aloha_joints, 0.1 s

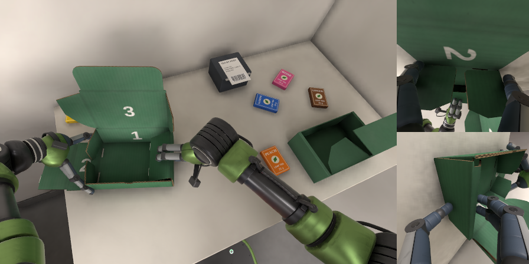R joints -32 0 91 -7 -81 -39, 475 63 54, 36 60 -71, 11 73 67, 42, tips 0 -28 144, 12 33 146, -12 31 146. L joints 27 18 55 58 -72 136, 530 275 21, -16 -65 -75, 97 -24 -1, 126, tips 0 84 140, 12 -78 145, -12 -93 135. Torso joints 706. Base. Camera 245 84 636, 44 -19 -88, -28 -96 6
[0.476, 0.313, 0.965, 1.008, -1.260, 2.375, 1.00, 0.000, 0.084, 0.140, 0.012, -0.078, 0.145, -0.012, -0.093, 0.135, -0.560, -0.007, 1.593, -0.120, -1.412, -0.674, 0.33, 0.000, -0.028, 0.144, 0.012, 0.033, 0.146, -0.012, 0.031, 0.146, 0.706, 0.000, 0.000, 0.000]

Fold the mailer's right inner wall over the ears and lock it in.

[0.479, 0.307, 0.970, 1.014, -1.258, 2.373, 1.00, 0.000, 0.082, 0.141, 0.012, -0.077, 0.146, -0.012, -0.096, 0.133, -0.623, 0.045, 1.537, -0.231, -1.514, -0.602, 0.20, 0.000, -0.025, 0.143, 0.012, 0.027, 0.145, -0.012, 0.026, 0.145, 0.706, 0.000, 0.000, 0.000]
